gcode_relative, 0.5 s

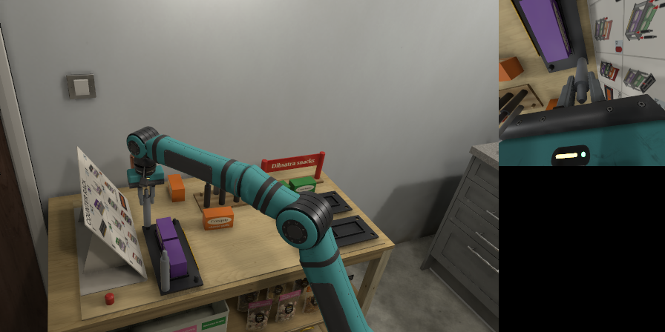R 688 585 146, 0 1 -100, -12 99 1, 24. Camera -411 613 985, 80 -28 -53, -26 -96 10

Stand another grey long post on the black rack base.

G91 G1 X-0.6 Y0.6 Z-12.7 A0.0 B0.0 C0.0 S17.0
